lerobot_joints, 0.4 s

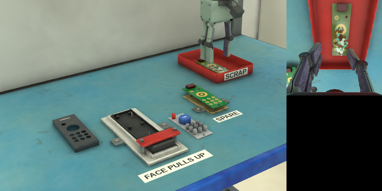R joints 47 107 -81 67 -78 104 -151, 819 -124 942, 1 0 -100, -10 -99 0, 54. Torso joints 565. Camera 65 623 1319, 75 -50 -43, -57 -82 -5
{"j1.pos": 47.1, "j2.pos": 106.6, "j3.pos": -81.1, "j4.pos": 67.3, "j5.pos": -77.9, "j6.pos": 104.1, "j7.pos": -151.1, "grip.pos": 45, "t1.pos": 564.8}

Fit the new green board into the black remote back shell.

{"j1.pos": 51.0, "j2.pos": 107.4, "j3.pos": -77.5, "j4.pos": 85.4, "j5.pos": -73.3, "j6.pos": 103.2, "j7.pos": -135.8, "grip.pos": 45, "t1.pos": 564.8}
